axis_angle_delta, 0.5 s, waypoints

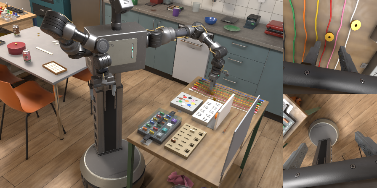R 379 -200 293, 0 0 -100, 0 -100 0, 110. L 204 729 46, 0 0 -100, 49 -87 0, 42. Base. Camera 1618 -605 1169, -74 38 -55, 42 90 6

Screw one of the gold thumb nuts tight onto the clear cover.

right position: -0.1 0.0 0.0
left position: 0.5 0.6 -5.4; rotation: 0.99 -0.12 0.03 0.2
base: 0.0 0.0 0.0
